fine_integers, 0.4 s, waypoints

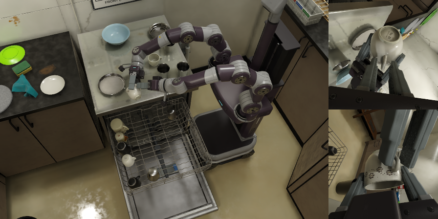R 638 -30 1006, 42 89 -19, 12 16 98, 70. L 593 -21 1039, 72 -55 -43, 63 24 74, 26. Base. Camera 753 857 2241, -16 -50 -85, -95 31 0
63823,-3041,100557,5361,21846,18151,7004,59321,-2094,103885,14563,13994,1901,2555,0,0,0

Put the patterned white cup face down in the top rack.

63821,-3035,100578,5362,21834,18164,5999,59403,-2113,103926,14497,13984,1843,0,-1,16,-1
